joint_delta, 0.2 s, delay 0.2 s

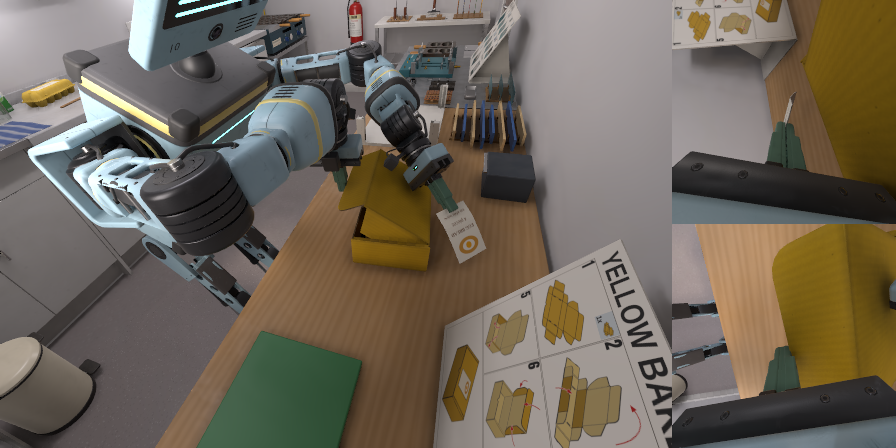R joints 131 21 -90 111 99 -82 -6, 429 -10 127, 6 14 -99, 99 10 7, 0. L joints 125 24 -103 91 55 -32 -40, 667 -13 109, 62 -55 -56, -42 37 -83, 0. Torso joints 379. Base. Camera 645 -554 533, -31 68 -67, 94 33 -9

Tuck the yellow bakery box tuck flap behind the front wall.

R489501484514455519512500 L498501502501493500504500
